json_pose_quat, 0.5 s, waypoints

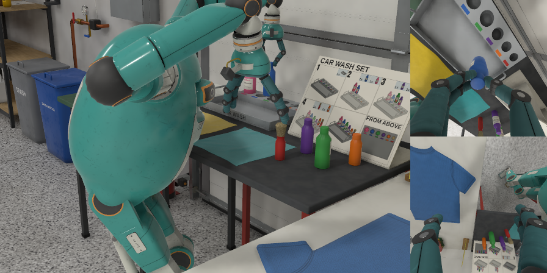R 289 -429 1115, 14 16 -98, -77 63 0, 126, tips 0 -75 146, 12 74 147, -12 74 147. L 395 493 1020, -1 -3 -100, 100 -6 -1, 14, tips 0 17 145, 12 -12 146, -12 -17 146. Base. Camera 218 -1568 1468, -3 94 -34, 100 3 -1
{"right": {"position": [0.289, -0.429, 1.115], "rotation": [0.098, -0.426, 0.898, 0.046], "gripper": 0.126, "thumb": [0.000, -0.075, 0.146], "index": [0.012, 0.074, 0.147], "middle": [-0.012, 0.074, 0.147]}, "left": {"position": [0.395, 0.493, 1.020], "rotation": [0.005, 0.729, 0.685, -0.014], "gripper": 0.014, "thumb": [0.000, 0.017, 0.145], "index": [0.012, -0.012, 0.146], "middle": [-0.012, -0.017, 0.146]}, "base": [0.000, 0.000, 0.000]}

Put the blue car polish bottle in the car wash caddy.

{"left": {"position": [0.382, 0.674, 0.993], "rotation": [0.008, 0.530, 0.848, -0.014], "gripper": 0.001, "thumb": [0.000, -0.007, 0.133], "index": [0.012, 0.006, 0.137], "middle": [-0.012, 0.005, 0.136]}}
